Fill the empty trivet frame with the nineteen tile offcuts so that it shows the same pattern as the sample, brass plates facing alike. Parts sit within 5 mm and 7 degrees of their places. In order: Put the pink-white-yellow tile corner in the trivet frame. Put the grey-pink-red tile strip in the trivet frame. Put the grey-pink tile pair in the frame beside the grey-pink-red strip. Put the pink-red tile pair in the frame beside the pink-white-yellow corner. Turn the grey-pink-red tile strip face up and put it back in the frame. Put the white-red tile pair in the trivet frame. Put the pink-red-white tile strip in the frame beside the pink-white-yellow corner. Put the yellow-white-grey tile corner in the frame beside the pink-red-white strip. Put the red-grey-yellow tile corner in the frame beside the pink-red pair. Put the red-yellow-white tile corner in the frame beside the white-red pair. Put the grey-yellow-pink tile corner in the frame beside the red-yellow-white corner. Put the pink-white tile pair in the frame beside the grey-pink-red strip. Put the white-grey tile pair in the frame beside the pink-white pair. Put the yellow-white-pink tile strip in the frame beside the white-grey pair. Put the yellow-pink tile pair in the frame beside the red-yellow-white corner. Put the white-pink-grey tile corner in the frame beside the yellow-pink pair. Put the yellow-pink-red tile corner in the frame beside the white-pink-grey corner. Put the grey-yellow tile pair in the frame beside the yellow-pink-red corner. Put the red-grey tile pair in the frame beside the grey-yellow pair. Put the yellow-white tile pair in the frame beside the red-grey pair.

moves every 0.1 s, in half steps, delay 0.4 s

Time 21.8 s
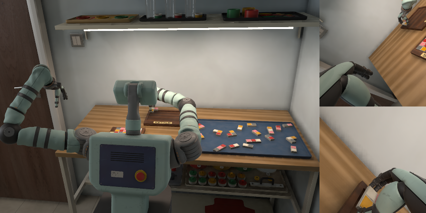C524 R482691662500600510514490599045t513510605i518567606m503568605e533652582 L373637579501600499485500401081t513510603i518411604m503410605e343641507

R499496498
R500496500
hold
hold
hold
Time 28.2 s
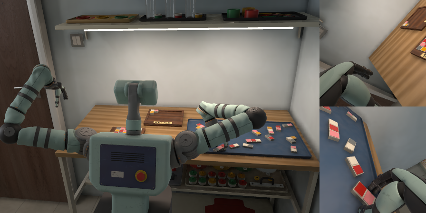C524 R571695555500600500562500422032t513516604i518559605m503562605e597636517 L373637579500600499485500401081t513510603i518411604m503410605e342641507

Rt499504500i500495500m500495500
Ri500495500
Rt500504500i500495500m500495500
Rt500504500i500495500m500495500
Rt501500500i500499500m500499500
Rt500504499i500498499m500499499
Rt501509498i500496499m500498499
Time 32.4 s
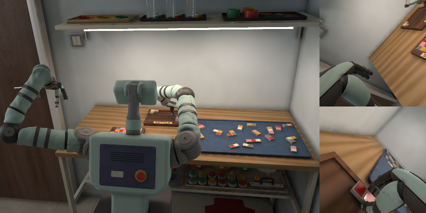C524 R522693636514599497598486487020t513522604i517555605m503555605e530634577 L373637579500600499485500401081t513510603i518411604m503410605e342641507

hold
Rt500507498i500496499m500497499
Rt500502500i500499500m500499500
Rt500499500i500501500m500501500
Rt500499500i500501500m500502500
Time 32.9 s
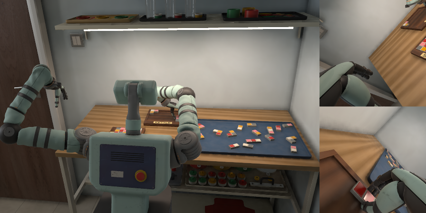C524 R522693635514599497598486487020t512522605i517555605m503555605e530634577 L373637579500600499485500401081t513510603i518411604m503410605e342641507

Rt500499500i500502500m500502500
Rt500498500i500503500m500503500
Rt500496500i500504500m500504500
hold
Rt501498500
hold
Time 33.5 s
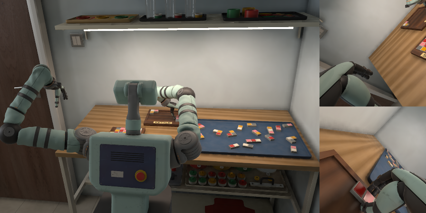C524 R522693635514599497598486487024t512521605i517557605m503557606e530634577 L373637579500600499485500401081t513510603i518411604m503410605e342641507

R503496496
R503492496
R504486494501502502500
R518472482501512502500
R538460468501524502500
R568460448503544505500
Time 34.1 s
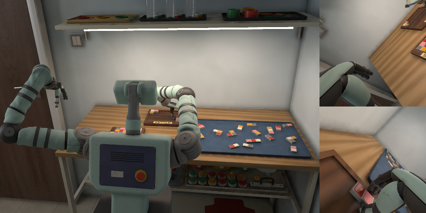C524 R523692635514599497598486487031t513517605i517561605m503561606e530634577 L373637579500600499485500401081t513510603i518411604m503410605e342641507

R595468435503562505500e579478474
R610478434503572505500
R616488442504574507500
R618494455505574506500
R621498464504576504500
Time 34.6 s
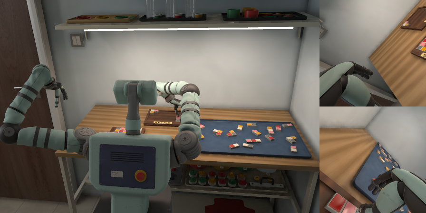C524 R533684627510599496592489462031t513517605i517561605m503561606e543626572 L373637579501600499485500401081t513510603i518411604m503410605e342640506

R622506475505574502500
R620512485507570501500
R596522495504556500500
R566528498504538498500
R533518499502518499500
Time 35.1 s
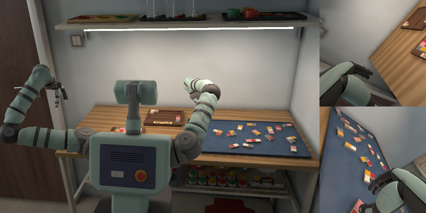C524 R565683614501600497545497411031t513517605i517561605m503561606e563628564 L373637579501600500485500401081t513510603i518411604m503410605e342641506

R508502498502506499500
R498496496
hold
hold
hold
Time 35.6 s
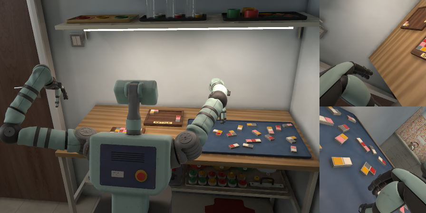C524 R584688613500600500508500400031t513517605i517561605m503561606e567636565 L373637579500600499485500401081t513510603i518411604m503410605e342641506

R498500496
hold
R498500496
hold
hold
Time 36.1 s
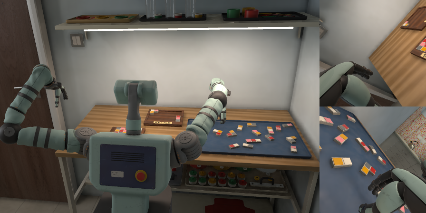C524 R584688613501600501508501400031t513517605i517561605m503561606e567636565 L373637579500600499485500401081t513510603i518411604m503410605e342641506

hold
B500498500
B501491500
B502481500
B503470500
B503461500
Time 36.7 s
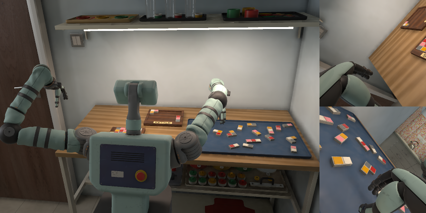C524 R584688613501600501508500400031t513517605i517561605m503561606e567636565 L373637579501600499485500401081t513510603i518411604m503410605e343641506

B504454501
B505447501
R498496496 B505441500
B505438500
B506435501
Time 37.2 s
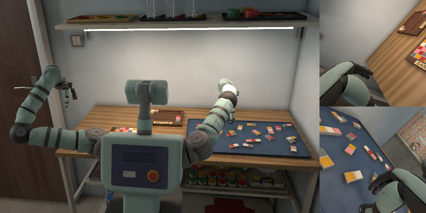C524 R602689612500600501508500400031t513517605i517561605m503561606e585636564 L391637577500600499485499401081t513510603i518411604m503410605e360640505

B506434501
B506435500
B505438500
B505441500
B505447500
